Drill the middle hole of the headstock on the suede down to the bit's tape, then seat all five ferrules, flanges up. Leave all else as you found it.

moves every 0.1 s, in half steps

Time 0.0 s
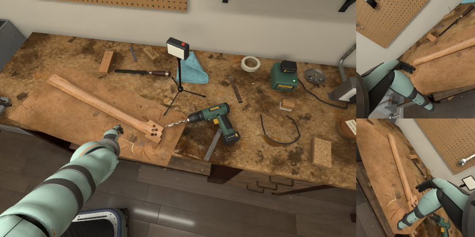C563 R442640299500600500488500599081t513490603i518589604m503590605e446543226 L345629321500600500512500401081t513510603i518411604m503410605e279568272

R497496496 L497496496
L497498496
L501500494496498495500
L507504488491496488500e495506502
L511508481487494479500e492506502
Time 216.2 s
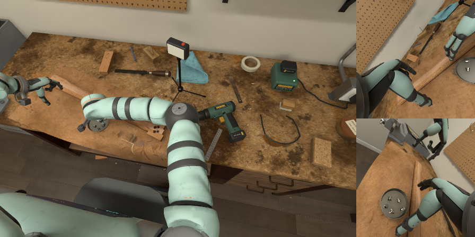C563 R405664342490599502434492574081t512484601i518596601m503595603e497610308 L366648356500600500464500407044t513501605i513426605m505463563e312582280

R563476485495530520500t500505502i500492504m500495502 Lt500488500i500513500
R562486484495528520500t500502500i500498501m500499500 Lt500488500i500512500
R561492486494528519500m500499501 L507504495500496504500t500489500i500511500
R561498486494530519500e562526480 L522514489500490512500t500490500i500504500
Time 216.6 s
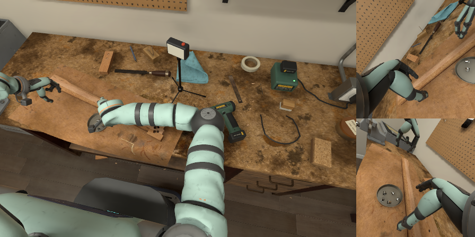C563 R418660340475597502454486588081t512488602i518590604m503592604e514615305 L366649356499600500465499406022t513487605i513441605m505464562e312583281

R561500486496530519500i500502499 L535518487501484514500t500491500i500505500
R562500487496528519500 L536518488503482515500t500497499i500506499
R563500485495528518500 L536518488502482517500t502479493i504525491m500500498
R562500484495528518500 L536520488502482517500t500497500i499500500m500499500
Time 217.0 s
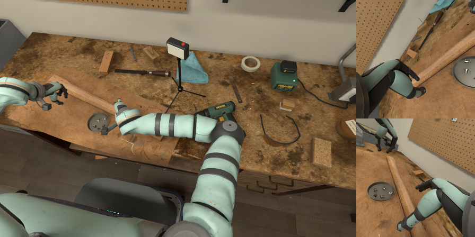C563 R431660337462592506477484596081t512488602i518588604m503591605e527622299 L373653354487599500477497403005t513476603i515452603m505463562e314592289

R561498486495528520500 L535520487502482517500t499501501i498495501m500500501
R559498485495528520500 L535520487500482516500t501488496i500508496m500500499
R559500485496530519500e545526456 L535520487500482516500t499502501i498495501m500501500
R559502485496530519500 L535520487502482517500
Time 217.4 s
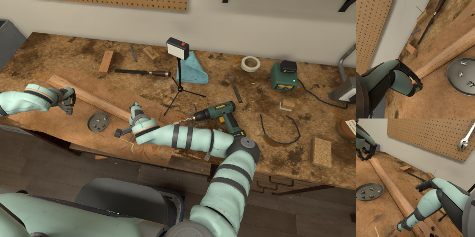C563 R444660335450586512501486599081t512488602i518588604m503591605e539629289 L380659352475597498492495400000t514468602i514456602m505463561e321602300

R561506486496528519500 L535520487502484517500i498489503m500500501
R561510486495528518500 L535520487501484519500t500504501
R559518485495528518500 L535520487501482519500
R559526485496528519500 L534520489502482517500
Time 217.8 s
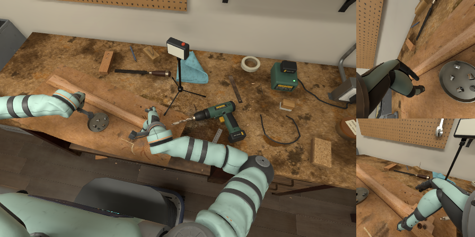C563 R457663332442579521524492597081t512488602i518588604m503591605e547636276 L388664350463593494505496400008t513475604i513446605m505463563e333611312

R559534485496528519500e530528434 L534520489502482517500
R559538485496530519500e525526436 L534520489502482517500
R545530486497522514500e517520450 L534520489501484514500e571494545
R520514493499510506500e507510476 L534520489501484514500e578476544
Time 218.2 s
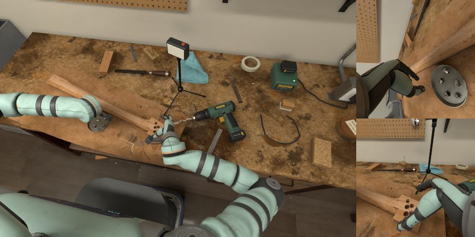C563 R469670330437571531544499590081t512488602i518588604m503591605e553642263 L395669347453588490519498402009t513476604i513445605m505463563e347612322

Re500502496 L525514491502486513500e566476534
R498498499500500500500
hold
hold
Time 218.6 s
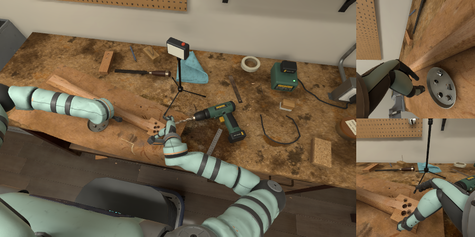C563 R470671330437571532545500589081t512488602i518589604m503591605e553642262 L398671347449585487525500403009t513476604i513445605m505463563e356609326

R497496496 L497496496500500500500
L499498497
hold
hold
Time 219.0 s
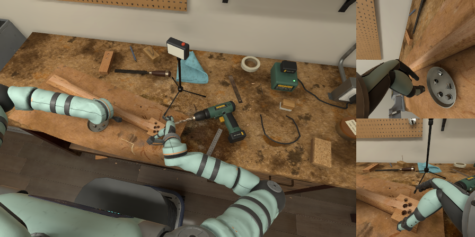C563 R470671330437571532545500589081t512488602i518589604m503591605e553642262 L398671346448585487525500403009t513476604i513445605m505463563e356609326

hold
R496498500 L498498499
hold
R498496499i500502499
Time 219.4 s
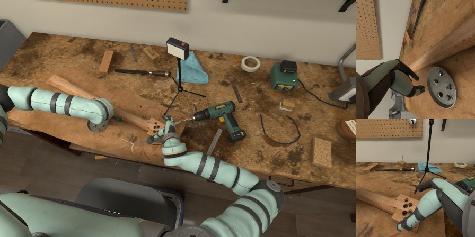C563 R469671330437571532545500589081t512488602i518589604m503591605e553642262 L398671347449585487525500403009t513476604i513445605m505463563e356609326

hold
hold
R498512499
R496526500
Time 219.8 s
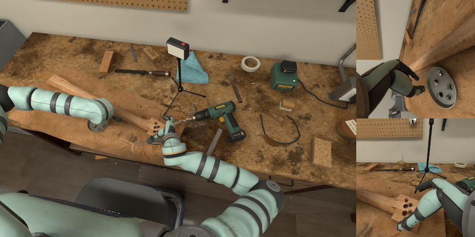C563 R469672330437571532545500590081t512488602i518588605m503591605e553643262 L398671347449585487525500403009t513476604i513445605m505463563e356609326

R496530500
R496528500
R496524500e493508501
R497518501500502500500e495506502
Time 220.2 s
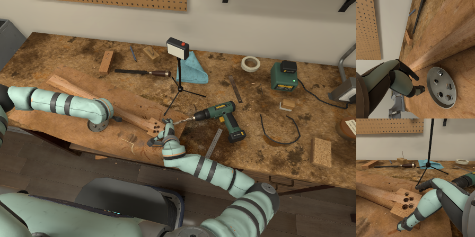C563 R468679331437571532545500589081t512488602i518588605m503591605e551646261 L398671347449585487525500403009t513476604i513445605m505463563e356609326

R497514501e493506501
R496514500
hold
hold
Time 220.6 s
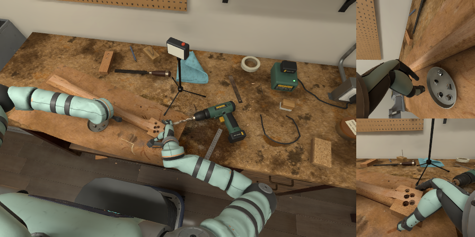C563 R467682331437571532545500589081t512488602i518588605m503591605e549647261 L398671347449585487525500403009t513476604i513445605m505463563e356609326

hold
Rt500503502i500494501m500494501
Rt500509503i500489501m500488501
Rt500510502i500490500m500488500
Rt500509501i500506498m500489500
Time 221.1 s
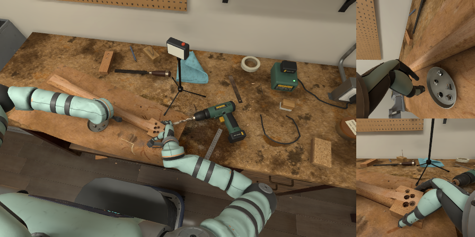C563 R468682331437571532545500589073t512494604i517578606m503581605e550647261 L398671347449585487525500403009t513476604i513445605m505463563e356609326

Rt500502500i500506499m500497500
Rt500511502i500495501
Rt501521502i500484502m500495500
Rt501529501i500480501m500491500
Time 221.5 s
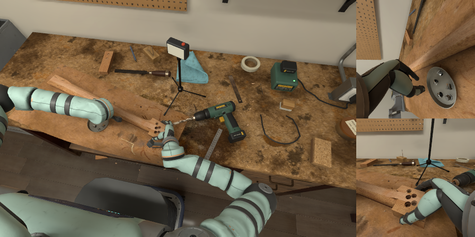C563 R468682331437571532545500589070t512498605i517580606m503580605e550647261 L398671347449585487525500403009t513476604i513445605m505463563e356609326

Rm500490499
Rt501527499i499481500m501488499
hold
hold
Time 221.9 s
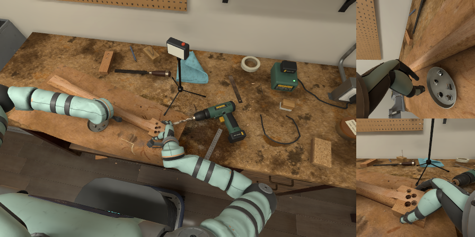C563 R468682331437571532545500589067t512499605i517579606m504579605e550647261 L398671347449585487525500403009t513476604i513445605m505463563e356609326

hold
hold
L497516498500506500500e497512496
L497534498500514500500e492524493
L496540495500516500500
